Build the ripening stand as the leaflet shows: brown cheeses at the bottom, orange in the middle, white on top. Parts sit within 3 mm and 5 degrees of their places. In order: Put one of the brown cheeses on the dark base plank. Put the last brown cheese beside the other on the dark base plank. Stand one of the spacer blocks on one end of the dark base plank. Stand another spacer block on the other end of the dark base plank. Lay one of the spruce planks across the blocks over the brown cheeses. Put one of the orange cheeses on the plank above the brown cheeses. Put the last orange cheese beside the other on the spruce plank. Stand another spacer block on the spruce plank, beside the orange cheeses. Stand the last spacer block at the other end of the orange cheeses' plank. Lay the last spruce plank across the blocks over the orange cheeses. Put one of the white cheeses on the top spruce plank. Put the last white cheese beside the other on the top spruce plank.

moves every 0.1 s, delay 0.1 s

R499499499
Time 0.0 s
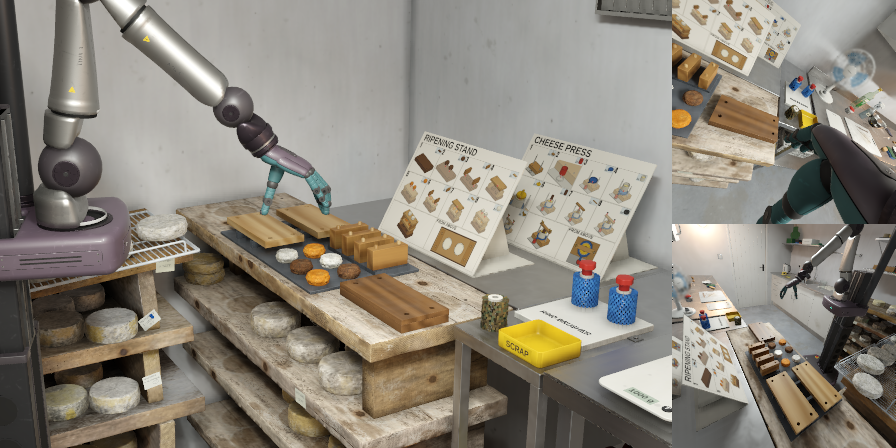C518 R478630679500600500598500518096t515488623i521606624m504606625r487607622l472604602e387518662

B505501500
B517505500
B532510500
B544514500
B550516500
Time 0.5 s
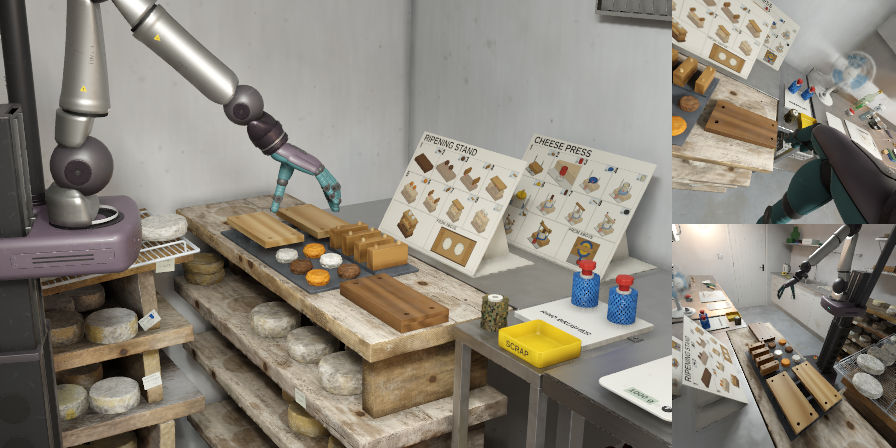C518 R485630683500600500598500518096t515488623i521606624m504606625r487607622l472604602e393518665

B548515500
B539512500
R497499498 B524507500
hold
hold
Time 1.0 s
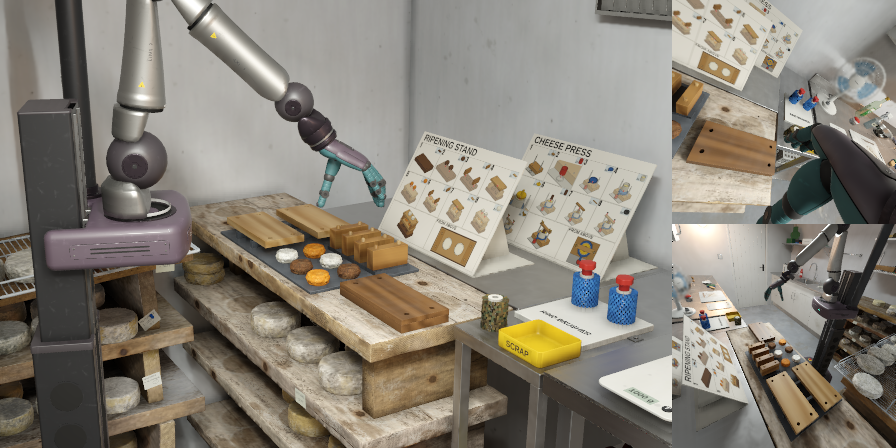C518 R505631694499600500598501518096t515488623i521606624m504606625r487607622l472604602e413518676

hold
hold
hold
hold
hold
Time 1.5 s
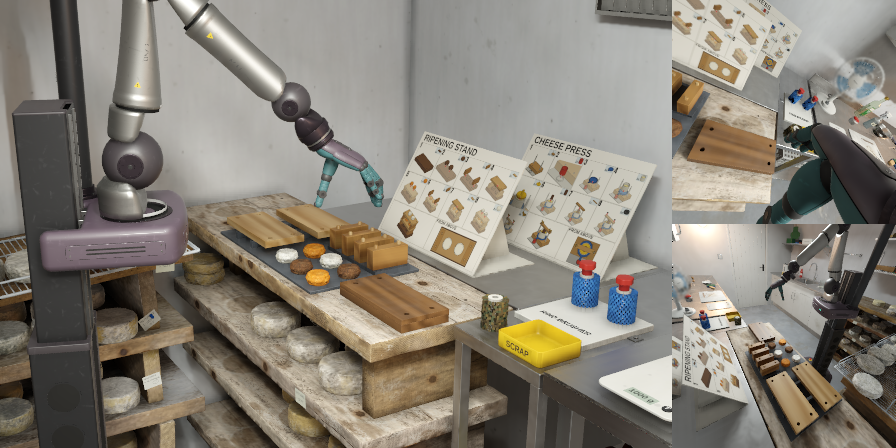C518 R504630693500600500598500518096t515488623i521606624m504606625r487607622l472604602e413518676

hold
R495502508t500502501i500498501m500498500r500498500l500498501
R491506518t500512501i500488501m500488500r500488500l500491505
R488511528t500511501m500488500r500488500l500492504
R486516532t500513500i500488500m500488500r500489500l501493503
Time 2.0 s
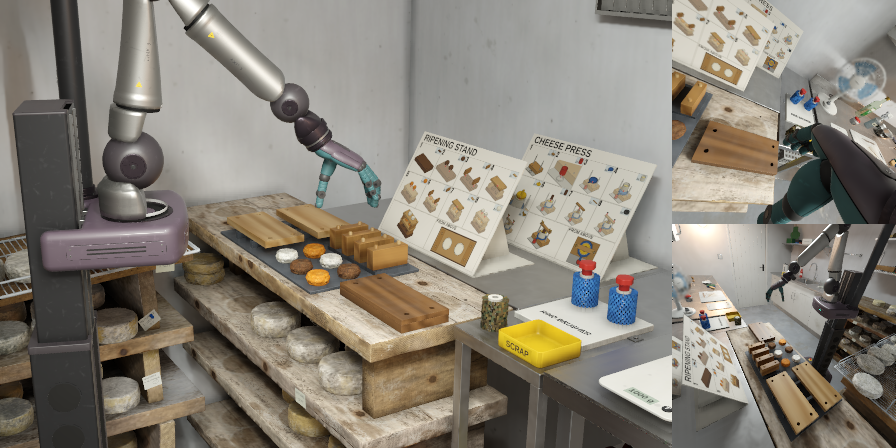C518 R503632696500600500598500518087t515496624i521597626m504599625r488599622l472599605e414518677

R485520534500501500500t500502500i500501500m500499500r500494500l501495502
R484523536t500512501i500494501m500496500r500494500l500496502
R484524538500501500500t500505500i500496500m500495500r500495500l499497501
R482526541500501500500i500498500m500495500
R480530545500502499500i500498499m500496500
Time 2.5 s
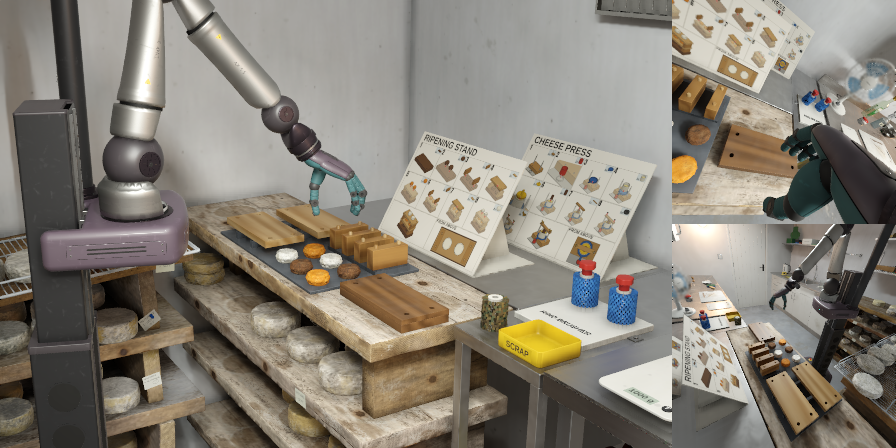C518 R496641711499600500599501517065t515508625i521588626m504589625r488588622l472589609e415520690

R479534549t500507500i500497500
R478537551500502499500t501520498i500490499m500495499
R478538551t500498500i500499500m500499500
R478539551501502500500i500502500m500501500
R478540550
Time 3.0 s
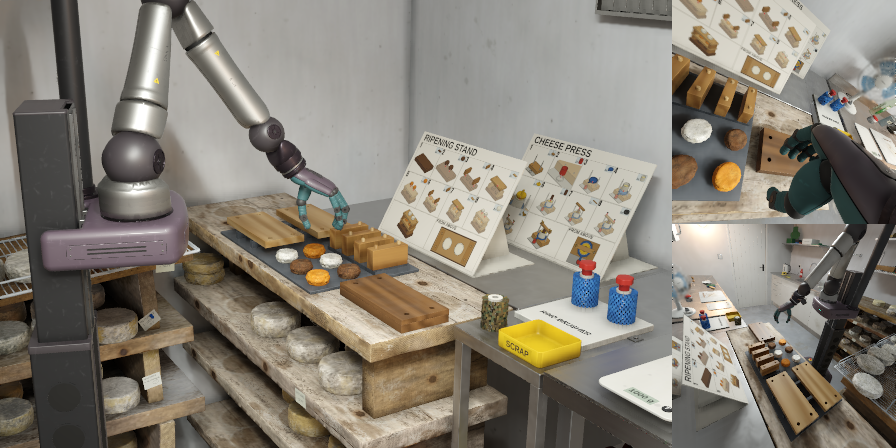C518 R488656732500600499599500514054t515515624i521583625m504585625r488587622l472588609e412530718

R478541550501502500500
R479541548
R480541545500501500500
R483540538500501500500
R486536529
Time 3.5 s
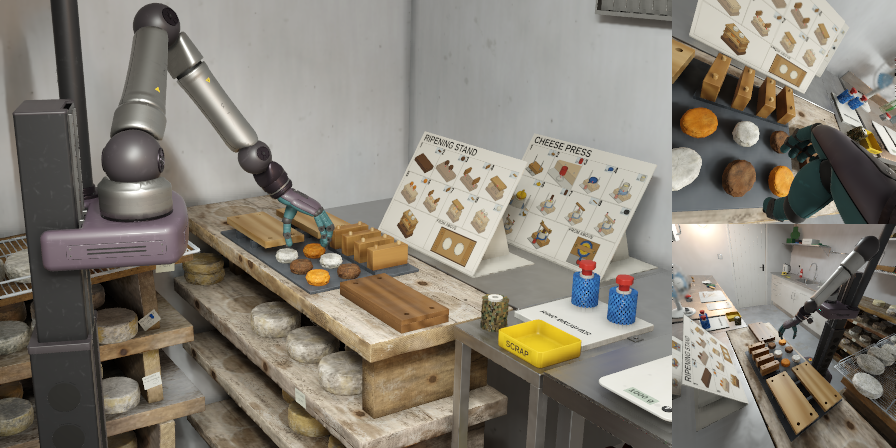C518 R479673753500600500599500512064t515508624i521586626m504586625r488587622l472588609e402548741

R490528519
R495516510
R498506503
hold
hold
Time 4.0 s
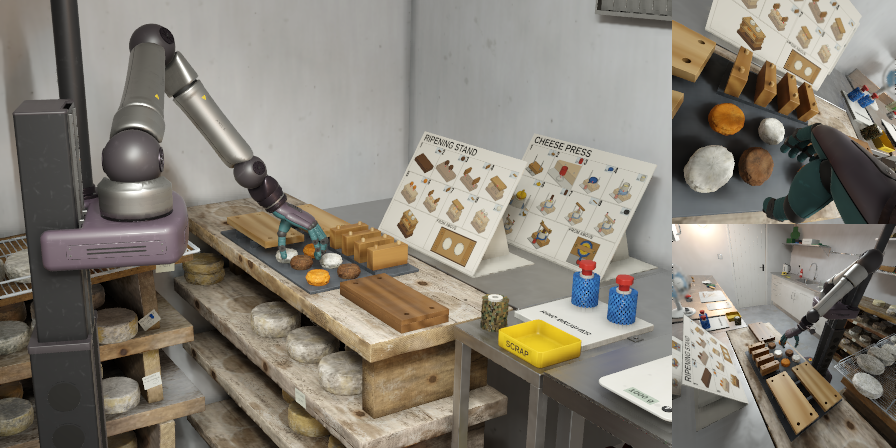C518 R476682760500600500599500511064t515508624i521586626m504586625r488587622l472588609e398559749

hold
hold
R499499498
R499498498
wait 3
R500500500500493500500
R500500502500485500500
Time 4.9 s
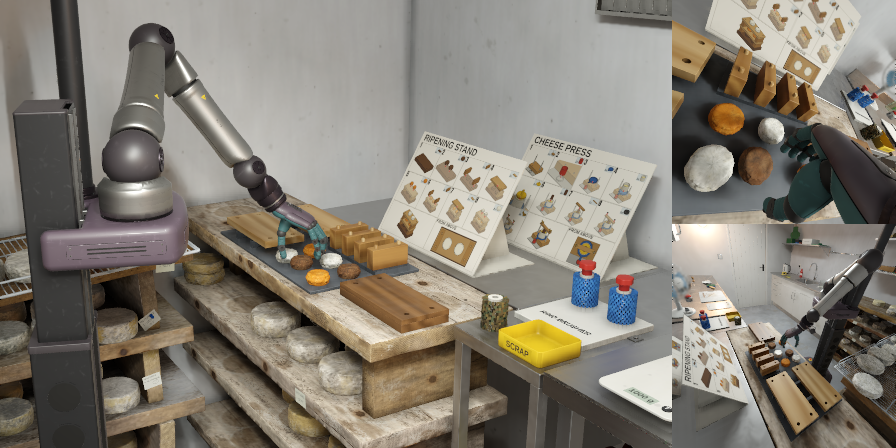C518 R476682760500600500599500511064t515508624i521586626m504586625r488587622l472588609e397559749

R500499503500479500500e534483488
R500499503500477500500
R499499502501476500500
R499499502501476500500
R499499502501476500500
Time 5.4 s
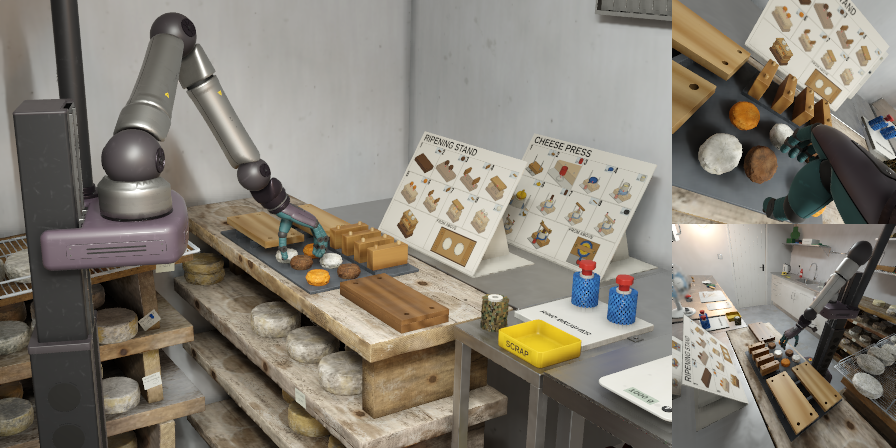C518 R476682761500600500591500540064t515508624i521586626m504586625r488587622l472588609e410553744

R499499502500476500500
R499499502500476500500
R499499502500476500500
R499499502501476500500
R499499502501476500500
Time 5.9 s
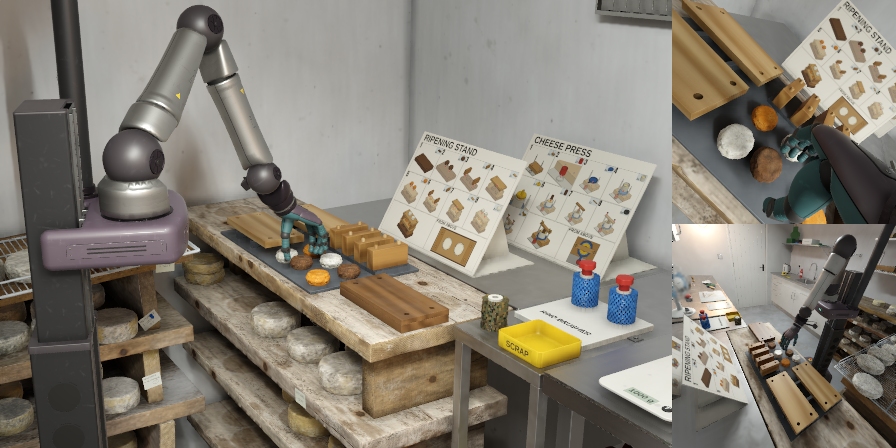C518 R476682762501600499572500570064t515508624i521586626m504586625r488587622l472588609e426549736

R499499502500476501500e530498479
R499499502500476501500
R499499502500476500500
R499499502501476500500
R499499502501476500500
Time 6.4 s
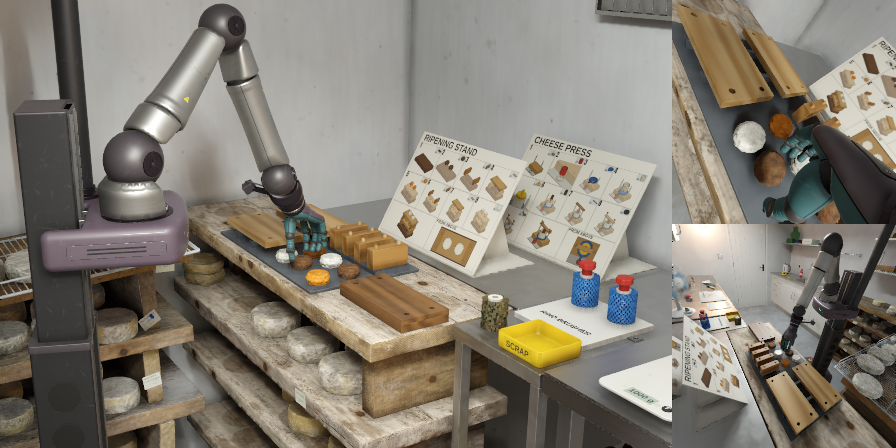C518 R476682764500600500543500590064t515508624i521586626m504586625r488587622l472588609e439547728

R499499503500477500500
R499499505500480500500
R499500508500485500500
R498506506500491500500
R499512503
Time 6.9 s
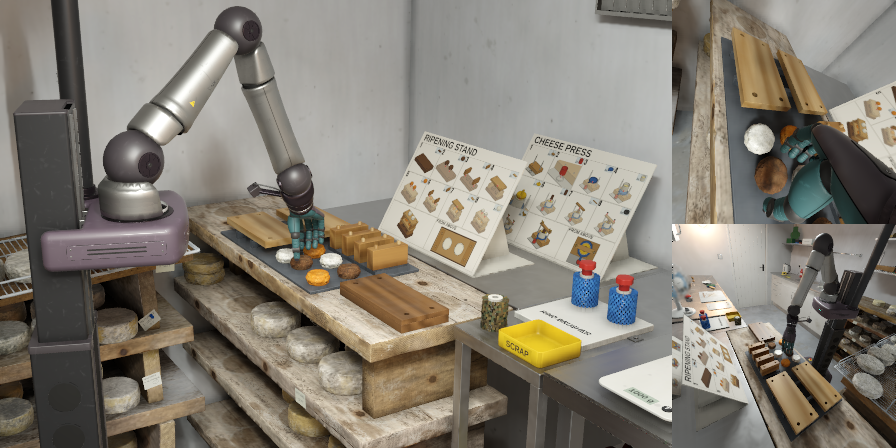C518 R476682766501600500516500599064t515508624i521586626m504586625r488587622l472588609e448548721

R499515500
R499514499
R499512499
R499509499
hold
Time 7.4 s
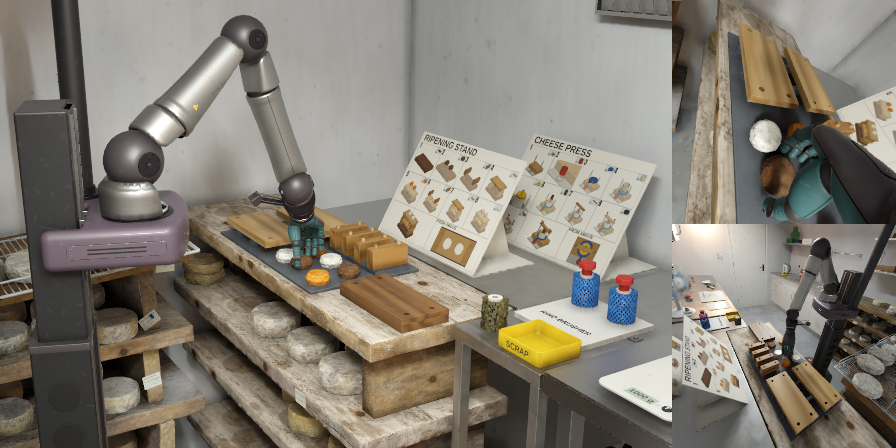C518 R476688767500600500513500599064t515508624i521586626m504586625r488587622l472588609e450553724

R500502499
hold
hold
hold
Rt500511500i500490500m500489500r500489500l500489500
Rt500504500i500498500m500499500r500494500l500494500
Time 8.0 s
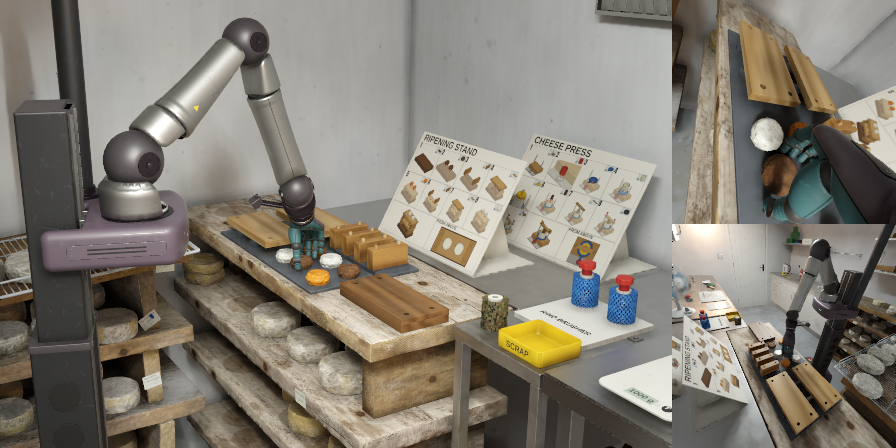C518 R476689767500600500514500599063t515508625i521585626m504586625r488586622l472588609e451554725

Rt500503500i500497500m500497500l500499499
Rt500503500i500495500m500495500r500496500l500498499
Ri500495500m500495500
Rt500504500i500499500m500495500l500496500
Ri500499500m500501500r500497500l500497500
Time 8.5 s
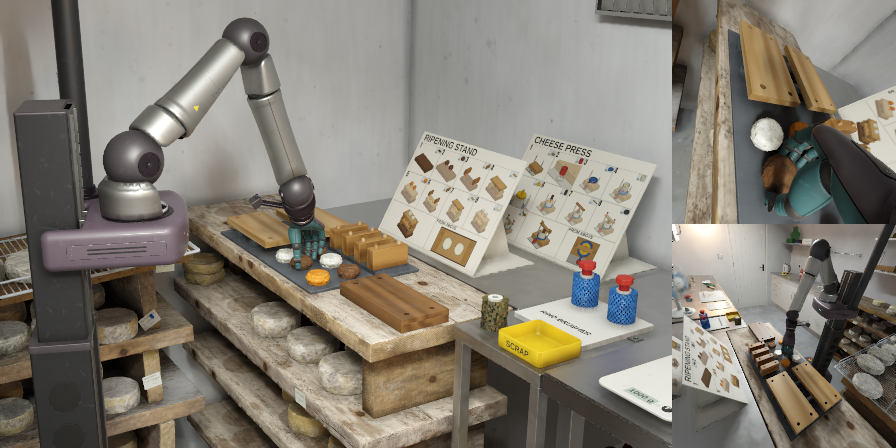C518 R476689767500600500514500599050t515514625i521578626m504578625r488576622l472578609e451554725

Rt500508499i500497499m500500499
R499496498t500507499
R499490498t501507499i500495499m500497499r500498500l500498500
R502482495i500494500m500496500
R507474489
R517472478t500507499
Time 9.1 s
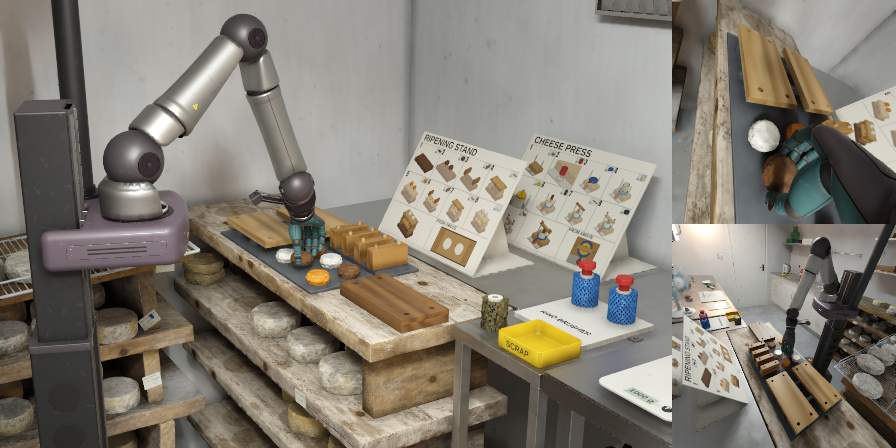C518 R476686766501600500514500599048t515515624i521578625m504578625r488573622l472575609e450552723

R528474466
R537480455
R541486449e513496478
R543491446
R543494446
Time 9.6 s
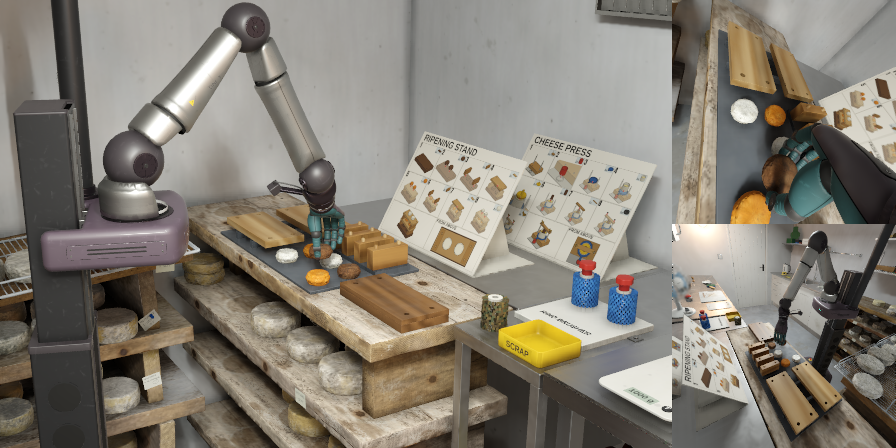C518 R490677751501600500514500599048t515515624i521578626m504578625r488573622l472575609e452546712

R544497445
R544498446
R544500446
R544501446
R544503445
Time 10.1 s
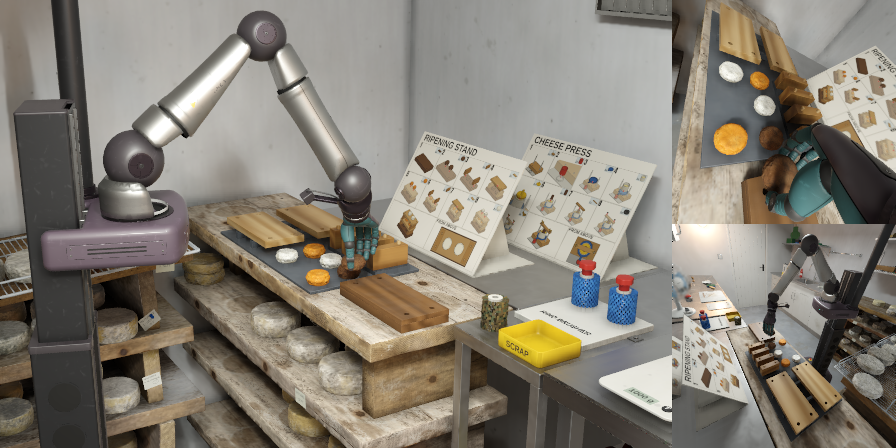C518 R509676729500600500514500599048t515515624i521578626m504578625r488573622l472575609e461549705

R544504445
R542505447
R540506450
R534507457
R527508466
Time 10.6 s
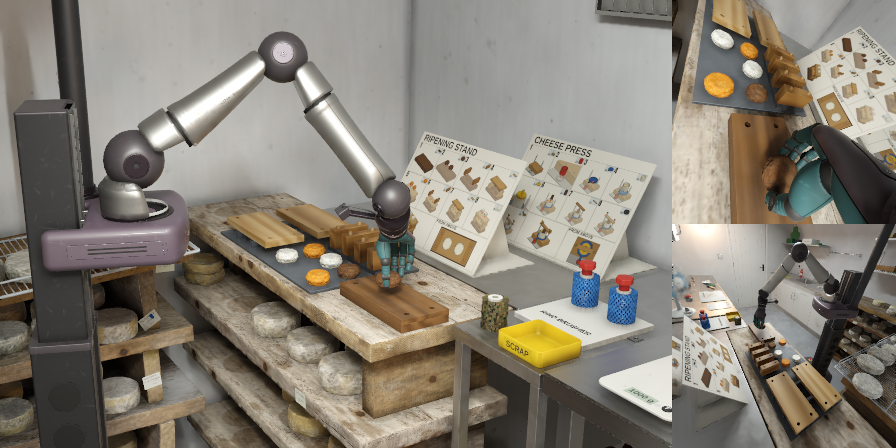C518 R527678707500600500514500599048t515515624i521578626m504578625r488573622l472575609e472558696

R518507477
hold
R503502495
hold
hold
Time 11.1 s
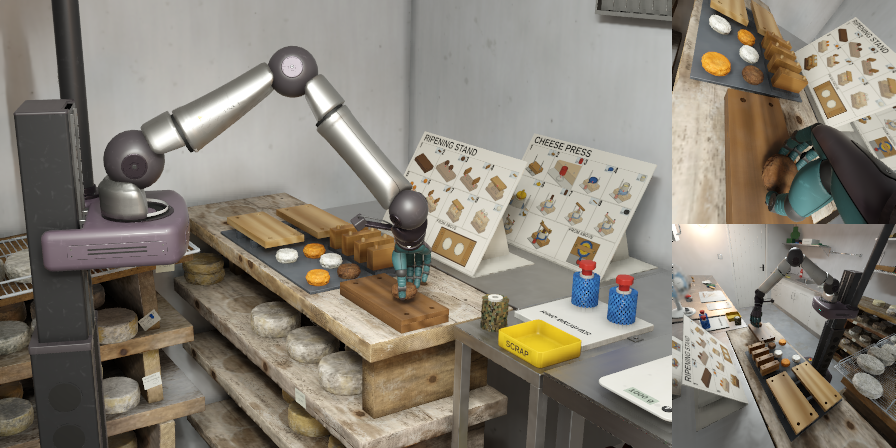C518 R534681700500600500513500599048t515515624i521578626m504578625r488573622l472575609e476565691

hold
hold
hold
hold
R498499500
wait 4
R499502499
R499506499
R499508499
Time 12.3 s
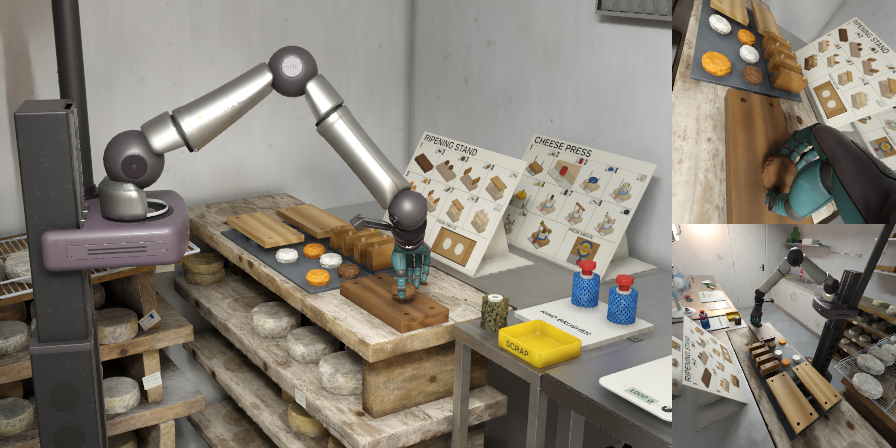C518 R533681700501600500514500599048t515515624i521578626m504578625r488573622l472575609e476565691

R499507499
hold
hold
R499500500
hold
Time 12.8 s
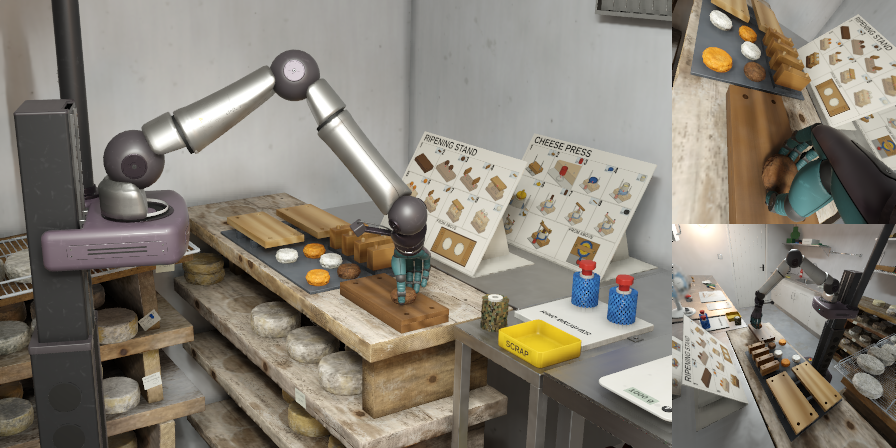C518 R533684700501600500514500599048t515515624i521578626m504578625r488573622l472575609e477567691

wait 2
R499500499t501506500i499497500m500498500
Rt500502500i500499500m500499500
Rt500499500i500501500m500501500r500501500l500501500
Rt500497500i500503500m500503500r500504500l500504500
Rt500495500i500505500m500505500r500506500l500506500
Rt500493500i500508500m500507500r500513500l500513500
Rt500495500i500506500l501510500
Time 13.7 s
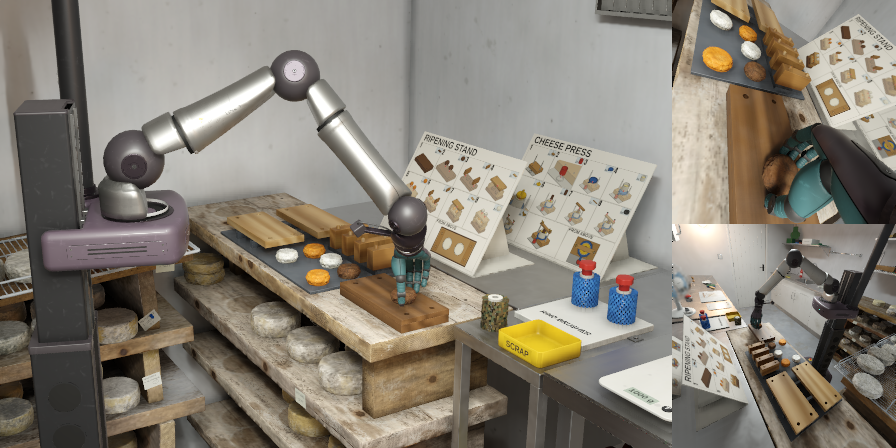C518 R533684700500600500514500599057t515510624i521582626m504582625r488578622l472580609e477567691

Rt500498500i500503500l501505500
R499497500l500501500
R499489500
R498480501500499500500
R492475511500498500500
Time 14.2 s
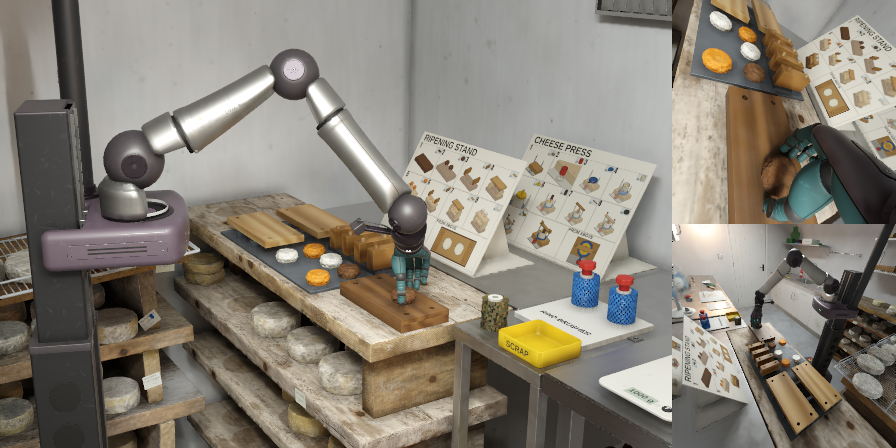C518 R533682700501600500514500599064t515507624i521587626m504586625r488587622l472589609e477566691

R486474523500496500500
R478477538500492500500
R473480547500487500500
R469484553500484501500
R468488555500484501500
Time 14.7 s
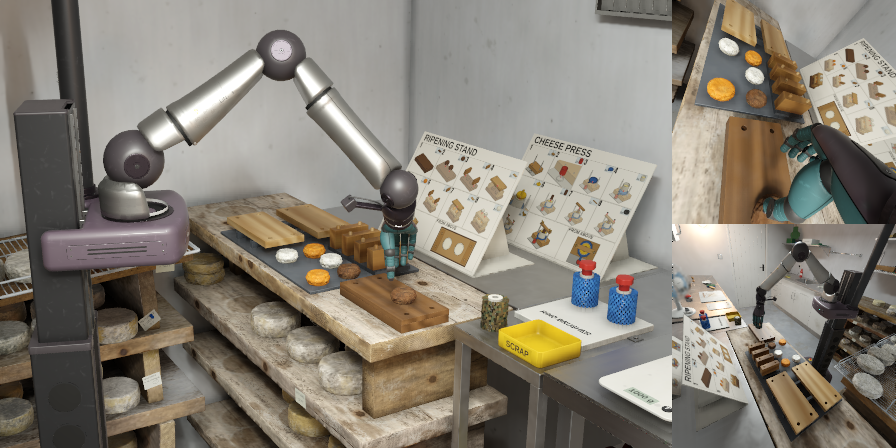C518 R526673713501600500503500600064t515507624i521587626m504586625r488587622l472589609e471558697

R468492555500484501500
R468494556501484500500
R468500555501483500500e488498521
R468506554500483500500
R471515549500485500500
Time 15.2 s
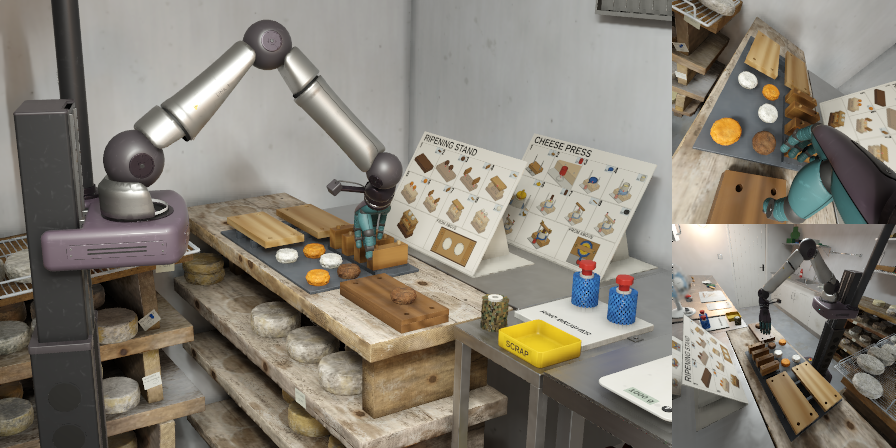C518 R513670736500600500479500598064t515507624i521587626m504586625r488587622l472589609e463554708

R475523542500488500500
R482528529501492500500
R489528517
R495520507
R497510502500499500500
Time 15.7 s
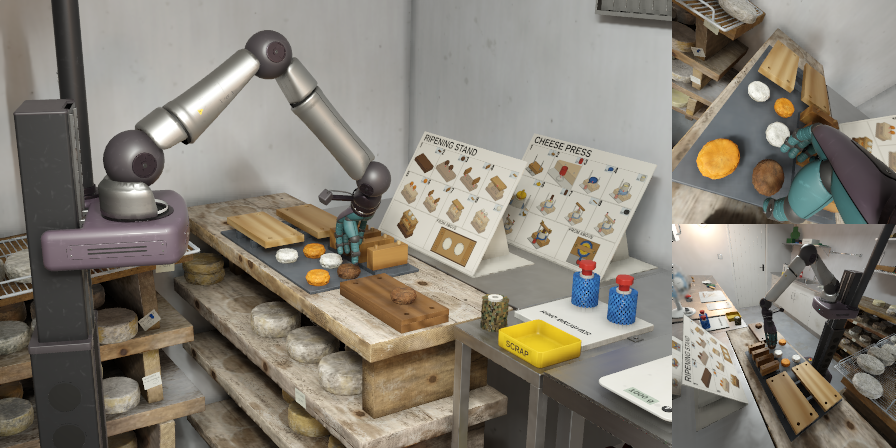C518 R505681751500600500465500594064t515507624i521587626m504586625r488587622l472589609e463560716

hold
hold
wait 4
R500499498
hold
hold
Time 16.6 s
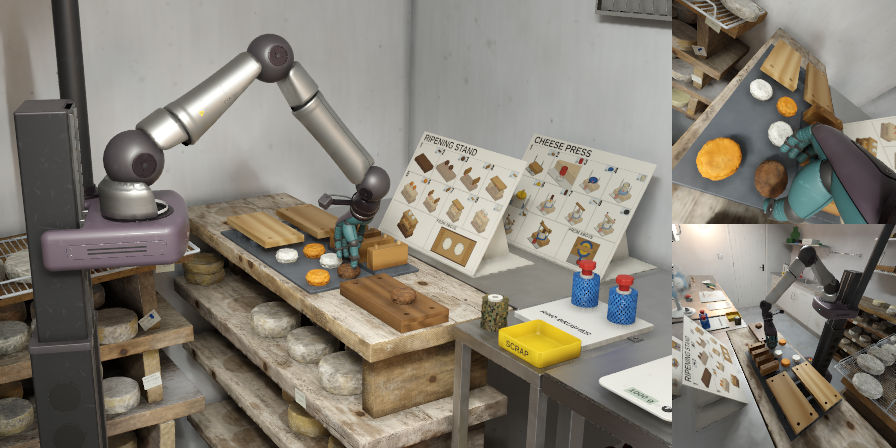C518 R504682751500600500465500594064t515507624i521587626m504586625r488587622l472589609e464562717

R499508498
R499516498500501500500
R499520499
R500517499
R499511499
